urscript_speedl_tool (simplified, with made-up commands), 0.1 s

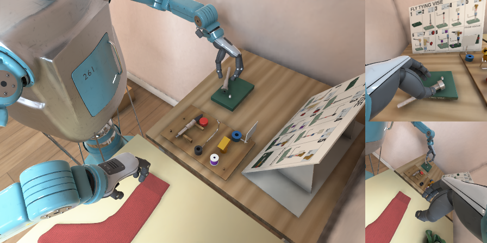R -155 531 231, 0 100 0, 65 0 76, 41, tips 15 19 124, 24 74 126, 6 75 125. L 122 654 703, -12 87 -49, -97 0 25, 30, tips 15 -24 124, 24 -69 126, 6 -70 126. Base. Camera 1507, -5 79 60, 100 7 0

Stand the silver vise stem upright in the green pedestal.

right: speedl(in_tool([0.000, 0.000, 0.000, 0.00, 0.00, 0.00]), a=5)
right: rq_move(147)
right: set_thumb([0.000, 0.000, 0.000])
right: set_index([0.000, 0.000, 0.000])
right: set_middle([0.000, 0.000, 0.000])
left: speedl(in_tool([-0.044, 0.003, 0.075, 0.00, 0.00, 0.00]), a=5)
left: rq_move(175)
left: set_thumb([0.000, 0.000, 0.000])
left: set_index([0.000, 0.000, 0.000])
left: set_middle([0.000, 0.000, 0.000])
set_base([0.000, 0.000, 0.00])
